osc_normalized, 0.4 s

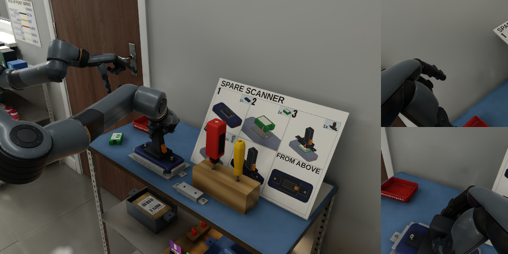R 608 -72 115, -19 40 -90, 91 42 0, 22, tips 17 24 123, 25 63 124, 6 63 124, -13 40 64. L 550 149 233, 50 -9 -86, -86 -19 -48, 71, tips 17 13 122, 29 -105 123, 6 -43 75, -13 -40 66. Base. Camera 347 -958 610, 35 82 -46, 92 -39 0

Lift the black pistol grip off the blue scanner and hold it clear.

[0.000, 0.000, 0.048, 0.000, 0.000, 0.000, 0.85, 0.000, 0.000, 0.000, 0.000, 0.000, 0.000, 0.000, 0.000, 0.000, 0.000, 0.000, -0.018, 0.000, 0.000, 0.000, 0.000, 0.000, 0.000, -0.47, 0.000, 0.000, 0.000, 0.000, 0.000, 0.000, 0.000, 0.000, 0.000, 0.000, 0.000, 0.000, 0.000, 0.000, 0.000]
